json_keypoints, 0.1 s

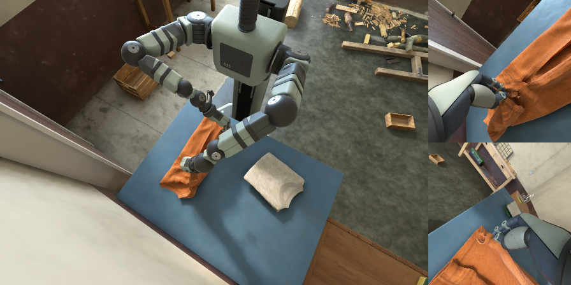R 314 58 883, 0 17 -99, 1 99 17, 0, tips 13 43 101, 20 47 106, 7 47 107, -11 39 103. L 561 42 909, -2 13 -99, -19 97 13, 0, tips 15 -40 102, 18 -50 106, 3 -42 103, -11 -40 103. Base. Camera 690 267 1748, -30 -23 -93, -51 86 -5
{"right": {"points": [313.5, 37.4, 1001.0, 313.8, 47.7, 881.0, 313.9, 67.4, 884.4], "thumb": [13.4, 43.5, 101.0], "index": [19.6, 46.9, 106.0], "middle": [6.9, 46.9, 107.0], "ring": [-10.9, 38.8, 102.6]}, "left": {"points": [563.2, 26.2, 1028.0, 559.1, 51.3, 910.3, 562.8, 31.9, 907.7], "thumb": [15.2, -40.3, 101.6], "index": [18.4, -50.2, 106.4], "middle": [2.7, -42.1, 103.3], "ring": [-10.8, -40.4, 102.6]}, "base": [0.0, 0.0, 0.000]}

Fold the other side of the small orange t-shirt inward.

{"right": {"points": [313.3, 27.0, 995.1, 313.8, 39.3, 875.3, 313.9, 59.4, 879.1], "thumb": [17.5, 69.5, 82.5], "index": [15.8, 22.9, 93.6], "middle": [3.9, 32.5, 98.5], "ring": [-10.9, 39.1, 102.6]}, "left": {"points": [563.8, 11.0, 1019.2, 560.0, 38.6, 902.0, 562.9, 19.1, 899.0], "thumb": [17.9, -68.4, 82.4], "index": [15.8, -23.3, 93.0], "middle": [3.8, -34.5, 99.2], "ring": [-10.8, -39.8, 102.5]}, "base": [0.1, 0.0, 0.000]}
